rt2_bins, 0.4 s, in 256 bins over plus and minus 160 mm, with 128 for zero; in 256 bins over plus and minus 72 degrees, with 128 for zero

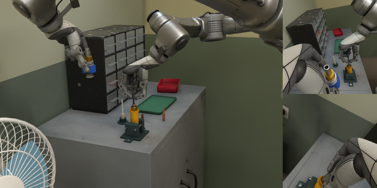R 555 171 1028, 0 21 -98, 98 22 5, 0, tips 18 40 122, 19 60 124, 7 47 80, -11 44 71. L 576 343 1164, -33 -22 -92, -54 84 0, 19, tips 15 -27 134, 17 -74 135, 7 -49 68, -11 -47 60. Base. Camera -66 1000 1364, 55 -78 -30, -82 -57 -2

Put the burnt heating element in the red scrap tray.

0 127 128 129 128 128 128 255 129 143 121 131 115 119 128 128 124 128 128 125 128 128 128 128 128 128 245 128 128 128 127 128 128 128 128 128 128 128 128 128 128 128
